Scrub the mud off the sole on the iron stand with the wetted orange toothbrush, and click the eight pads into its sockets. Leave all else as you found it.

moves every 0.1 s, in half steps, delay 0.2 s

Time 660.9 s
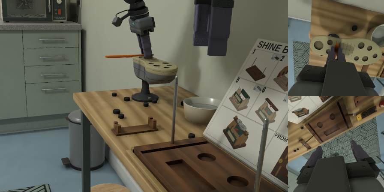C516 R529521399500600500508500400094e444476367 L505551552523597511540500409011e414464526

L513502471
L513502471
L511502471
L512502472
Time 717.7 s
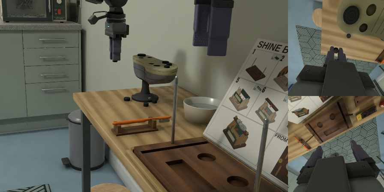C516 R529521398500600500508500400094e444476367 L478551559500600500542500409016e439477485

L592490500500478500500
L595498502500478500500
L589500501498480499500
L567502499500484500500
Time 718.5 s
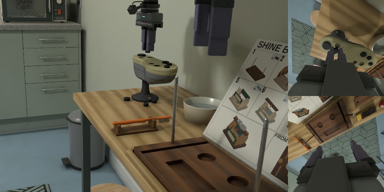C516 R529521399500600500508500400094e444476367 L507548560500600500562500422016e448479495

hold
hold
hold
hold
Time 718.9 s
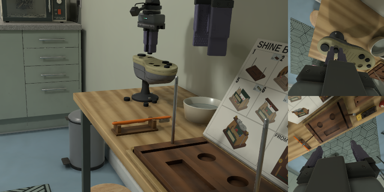C516 R529521399500600500508500400094e444476367 L507549559500600500562500422016e448479496

hold
hold
L500506500
L500514500
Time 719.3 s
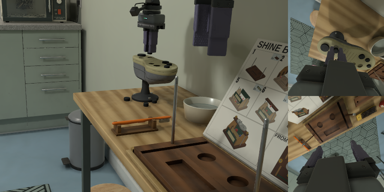C516 R529521399500600500508500400094e444476367 L507549560500600500562500422016e448479495

L500514500
L500512500
L500512500
L500512500
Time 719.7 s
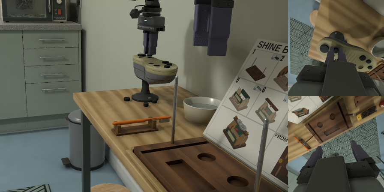C516 R529521399500600500508500400094e444476367 L507551560500600500562500422016e447479497

hold
hold
hold
L500510500
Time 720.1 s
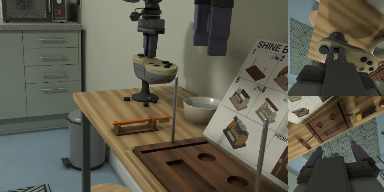C516 R529521399500600500508500400094e444476367 L507553560500600500562500422016e447479498

L500516500
L498522499
L498524499
L498526499
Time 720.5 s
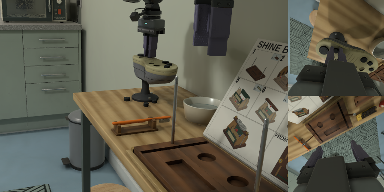C516 R529521399500600500508500400094e444476367 L507553560500600500562500422016e447479498

hold
hold
hold
L498514499
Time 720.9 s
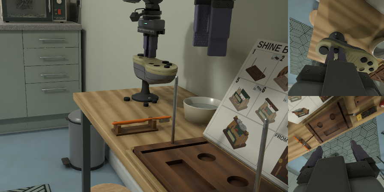C516 R529521399500600500508500400094e444476367 L507553560500600500562500422016e447479498

L498504499500500500510
L498502499500500500506
hold
hold
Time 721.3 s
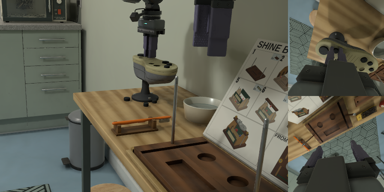C516 R529521399500600500508500400094e444476367 L507553560500600500562500422019e447479498

hold
hold
hold
hold
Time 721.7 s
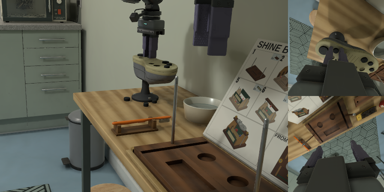C516 R529521399500600500508500400094e444476367 L507554560500600500562500422022e447479498

L497486498501500498500
L491474495502502497516
L476478483504506493500
L460488473507510488500
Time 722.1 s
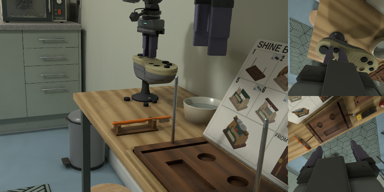C516 R529521399500600500508500400094e444476367 L506550559501600501562500421022e446479495

L441500462513512482500e416478446
L436510458516514477500e383466461
L447528465515516476500e381458490
L464548475512516477500
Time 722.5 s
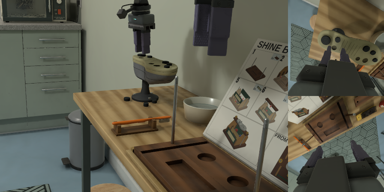C516 R529521398500600500508500400094e444477367 L495550551514599509554500416038e428474485

L482572487511514479500
L495590492510514480500
L503588499508512484500
L503578502508508486500
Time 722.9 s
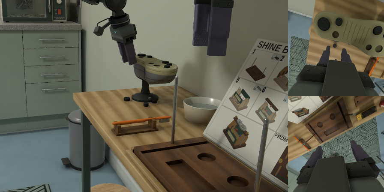C516 R529521398500600500508500400094e444476367 L490562548529594514546499411038e416469486

L502560501505506491500
L500542500
L502524501501500498500
L503512499
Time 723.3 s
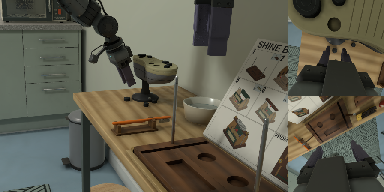C516 R529521398500600500508500400094e444476367 L490578548538591517540500408038e419471491

hold
hold
L499500502
hold
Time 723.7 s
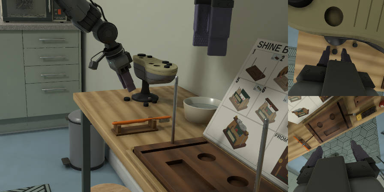C516 R529521399500600500508500400094e444476367 L491580548539591517540500408038e420472491

hold
hold
L500508500
L500518500
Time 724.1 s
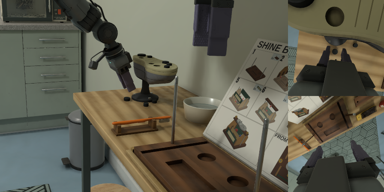C516 R529521399500600500508500400094e444476367 L491580548539591517540500408038e420472491

L500526500
L498528499
L498526499
L498520499
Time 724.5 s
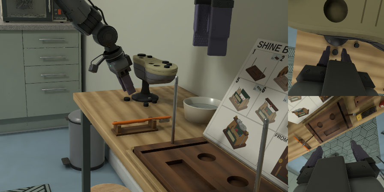C516 R529521399500600500508500400094e444476367 L490585548539591517540500408038e423473493

L500512500
L500504500
hold
L500500500500500500462
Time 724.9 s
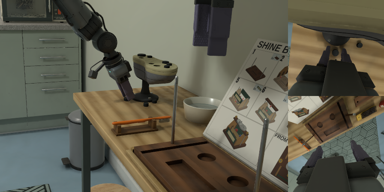C516 R529521399500600500508500400094e444476367 L490588548539591517540500408038e424474495

L500500500
hold
hold
hold
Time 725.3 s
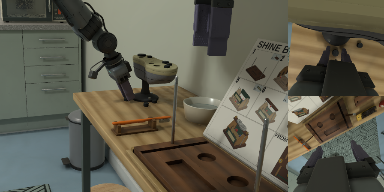C516 R529521399500600500508500400094e444476367 L490588548539591517540500408029e424474495

hold
hold
hold
L500486500
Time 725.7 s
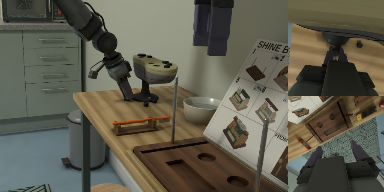C516 R529521399500600500508500400094e444476367 L490588548539591517540500408020e424474495

L500470500
L500452500
L500434500
L500416500
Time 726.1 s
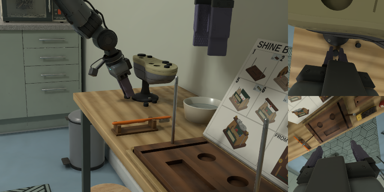C516 R529521399500600500508500400094e444476367 L490584548539591517540500408020e421472492

L500406500e465478469
L501402498e468478471
L504404498e473480479
L509418494e476484490
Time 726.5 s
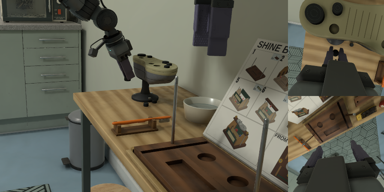C516 R529521399500600500508500400094e444476367 L490564548539591517540500408020e413467486

L519436484e472484507
L535460465e487492502
L550480453e499498502
L561494439e504504505
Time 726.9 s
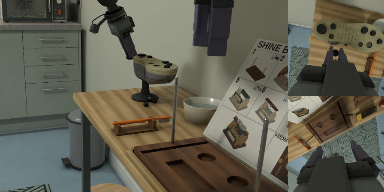C516 R529521399500600500508500400094e444476367 L493548545539591517540501408020e408464484

L566498435e515510498
L562500437
L554500447
L538502462
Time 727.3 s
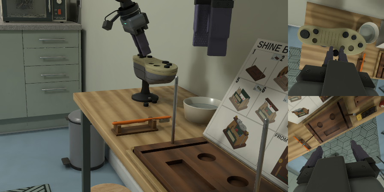C516 R529521399500600500508500400094e444477367 L507546532539591517540500408020e411466484

L525504475
L513506487
L505506496
hold
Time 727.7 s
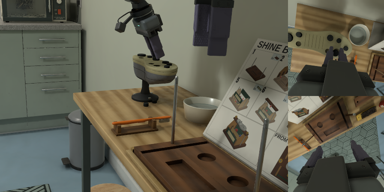C516 R529521398500600500508500400094e444477367 L515547524539591517540500408020e414467483

hold
hold
hold
hold
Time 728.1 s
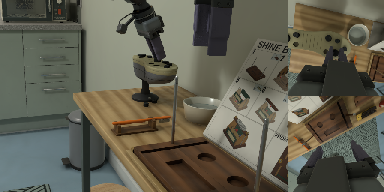C516 R529521399500600500508500400094e444477367 L515547524539591517540500408020e414468483

hold
hold
L500508500
L497514501
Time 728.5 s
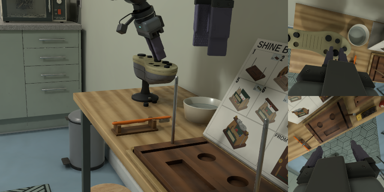C516 R529521399500600500508500400094e444477367 L515547524539591517540500408020e414468483

L497514501
L500514500
L503512499
L500510500
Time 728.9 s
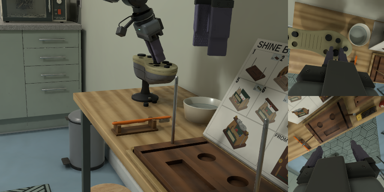C516 R529521399500600500508500400094e444477367 L514550524539591517540500408020e415468483

L500508500
hold
hold
hold
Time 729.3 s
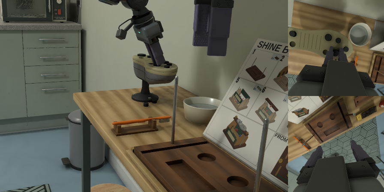C516 R529521399500600500508500400094e444477367 L515552524539591517540500408020e415468484

L500510500
L500516500
L500520500
L499524502
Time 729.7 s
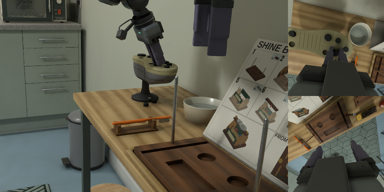C516 R529521399500600500509500400094e444476367 L515552524539591517540500408020e415468484

hold
hold
L499514502499500502500
L499504502499500502510
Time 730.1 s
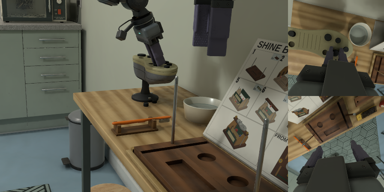C516 R529521399500600500508500400094e444476367 L515552524539590517540500408020e415468484

L499502502499500502507
hold
hold
hold
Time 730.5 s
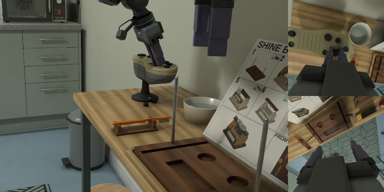C516 R529521398500600500508500400094e444477367 L515552524539591516540500408020e415469484

hold
hold
hold
L497486501501502498500
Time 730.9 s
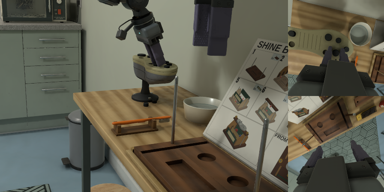C516 R529521399500600500508500400094e444477367 L515552524538591516540500408027e415468484

L493474503503504495505
L481478512503512488500
L467486519504520482500
L450496528507528474500
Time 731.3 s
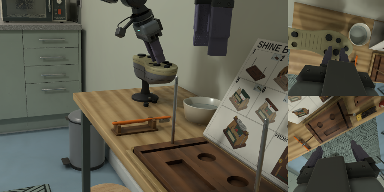C516 R529521398500600500508500400094e444477367 L514549525542589517537500407027e411466484

L444504529507534466500
L446524526506532468500
L459544521504524474500
L477570511503514483500
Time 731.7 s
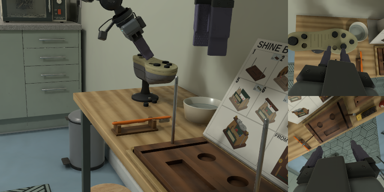C516 R529521399500600500508500400094e444477367 L501550531564576508513499401032e399459493

L490592505503508492500
L497594501
L499582502
L499562502
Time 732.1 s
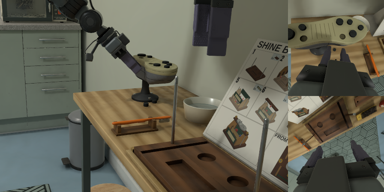C516 R529521398500600500508500400094e444477367 L498566533571571504506500400032e406464500

L500542500
L498526499
L498514499
hold
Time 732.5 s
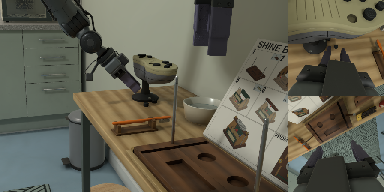C516 R529521399500600500508500400094e444477367 L498578533571570504506500400032e412468503

hold
hold
hold
hold
